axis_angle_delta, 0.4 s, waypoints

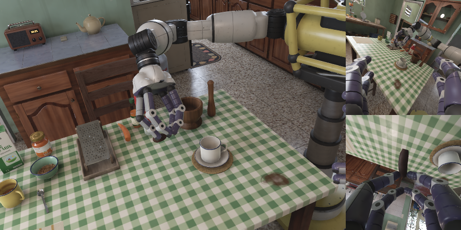R 885 -199 217, 28 63 -72, -95 10 -28, 20, tips 30 -21 234, 29 24 234, -29 12 234, -29 -8 234. L 618 266 297, 33 -92 -19, -87 -38 33, 202, tips 29 117 235, 29 -117 234, -29 -117 234, -29 117 234. Camera 1315 458 823, -48 -67 -57, -77 63 -10

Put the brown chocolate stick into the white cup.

right position: -8.4 3.7 -0.2; rotation: 0.64 0.19 -0.74 24.9; gripper: 0.5; thumb: 0.0 0.8 -0.3; index: 0.0 -1.0 -0.4; middle: 0.0 -1.2 -0.5; ring: 0.0 1.2 -0.5
left position: 0.0 -0.1 0.0; rotation: 0.92 0.31 -0.26 0.2
